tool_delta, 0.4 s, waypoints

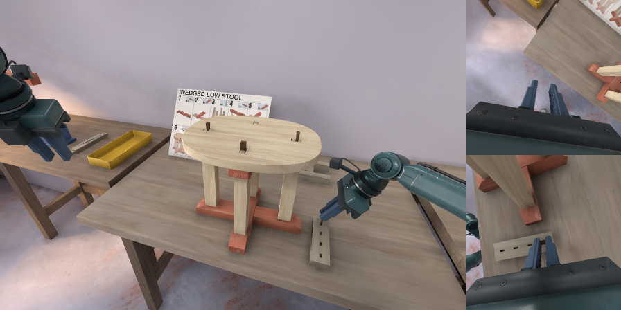R 257 463 453, -47 87 16, 32 0 95, 10. L -356 231 390, -5 94 35, 100 2 9, 24. Base. Camera 524, 0 51 86, 100 0 0

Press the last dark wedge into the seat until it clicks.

R574504385492500513490 L500500500
